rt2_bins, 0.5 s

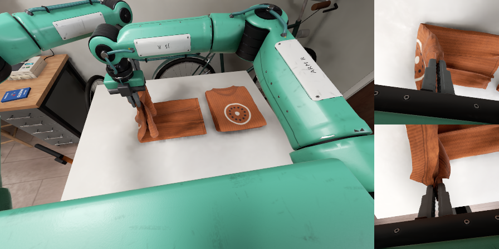R 497 127 273, -1 -1 -100, 0 -100 1, 6. L 712 134 274, 0 0 -100, 1 -100 0, 4. Base. Head -9 56. Camera 127 -9 648, 55 -9 -83, -15 -99 0

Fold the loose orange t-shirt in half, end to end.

0 123 155 128 128 128 128 246 124 154 129 128 128 128 255 132 101 128 128 128
